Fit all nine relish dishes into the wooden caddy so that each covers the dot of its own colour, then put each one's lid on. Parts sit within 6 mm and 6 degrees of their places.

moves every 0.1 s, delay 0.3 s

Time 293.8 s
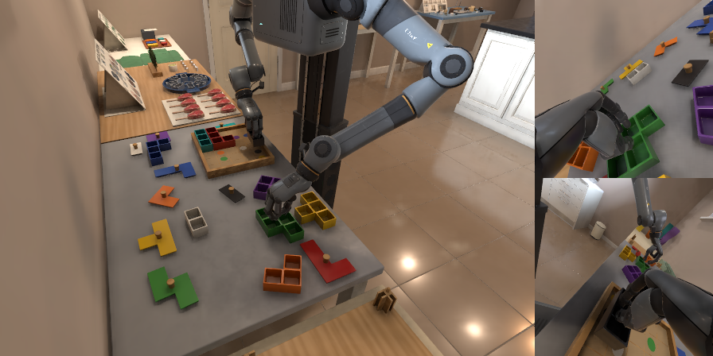C537 R488651513504600491538490408000t517538623i524555624m506554625r486543557e469569619 L507657411492600498589508544015t517469623i525438625m506438624r487460567e607566439

R498506501501495502500 L499510500
R499508500 L499512500499501500500
R500509500 L500512500
R501509500 L501511501
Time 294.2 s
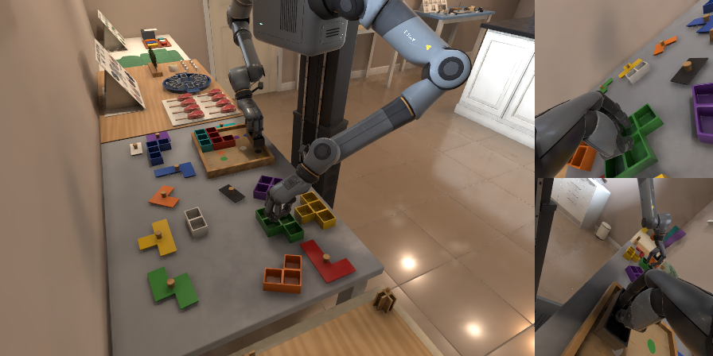C537 R487653514501600492544492411000t517538623i524555624m506554625r486543557e465569618 L506660411492600498589508544015t517469623i525438625m506438624r487460567e606568440

R500509500 L501507501
R500510500 L500504500
R501510500
R501509500 L500501500
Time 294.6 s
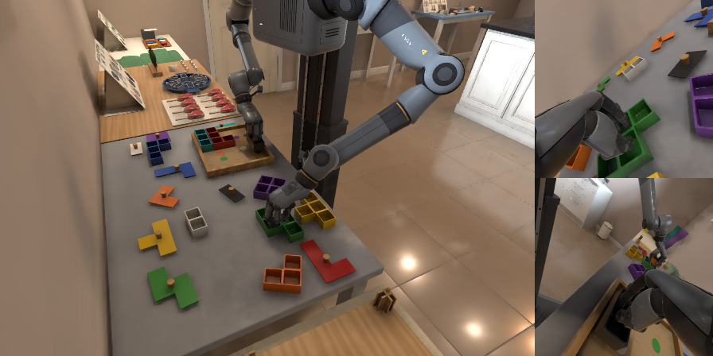C537 R487657514502600492544493411000t517538623i524555624m506554625r486543557e466571617 L506664411492600497590508543015t517469623i525438625m506438624r487460567e605571442

R501506501
R501504501
hold
hold
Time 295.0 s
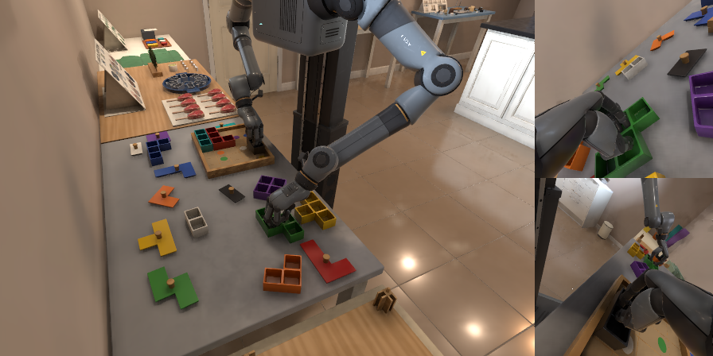C537 R487661514502600492544492411000t517538623i524555624m506554625r486543557e466573616 L506665411492600497590508543015t517469623i525438625m506438624r487460567e604572443

Rt503524490i499487495m500488494 Lt500499501i500504500m500502501
Rt501508497i500496498m500496498 Lt500496501i499506500m500504501
Rt500499500i500501500m500501500 Lt500496500i499506499m500505500
Rt500499500i500501500m500501500 Lt500494500i499507500m500506500
Rt500499500i500502500m500502500 Lt500494500i499506500m500506500
